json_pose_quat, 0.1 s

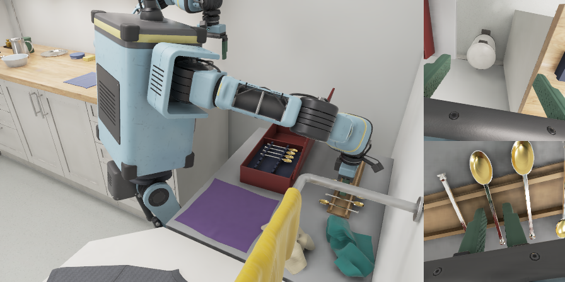R 474 -475 28, 1 0 -100, -89 -45 0, 23. L 331 153 387, 0 0 -100, -41 91 0, 110. Base. Camera -370 -987 750, 45 74 -50, 85 -53 -2
{"right": {"position": [0.474, -0.475, 0.028], "rotation": [0.000, -0.852, 0.523, -0.003], "gripper": 0.023}, "left": {"position": [0.331, 0.153, 0.387], "rotation": [0.001, -0.210, 0.978, -0.001], "gripper": 0.110}, "base": [0.000, 0.000, 0.000]}

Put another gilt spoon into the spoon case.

{"right": {"position": [0.474, -0.475, 0.022], "rotation": [0.000, -0.852, 0.523, -0.004]}}
